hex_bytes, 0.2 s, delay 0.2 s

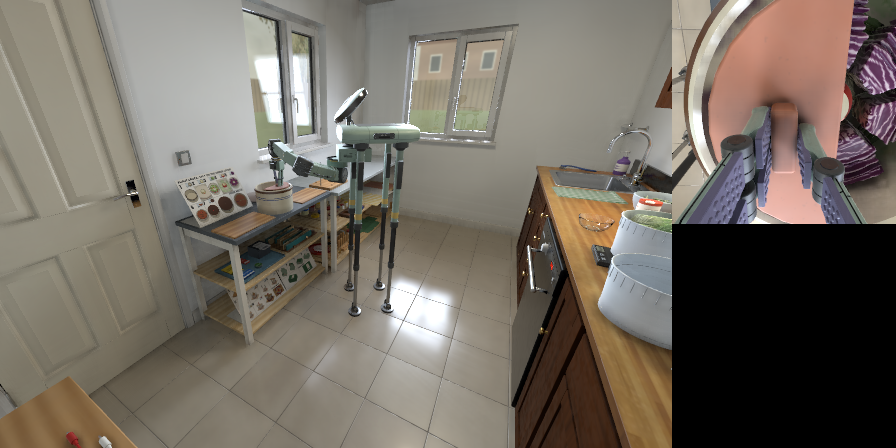R -380 503 1792, 0 100 0, -87 0 48, 18. Base. Camera 1467, 0 41 91, 100 1 0

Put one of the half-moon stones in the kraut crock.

804807897800800800FF2800800800
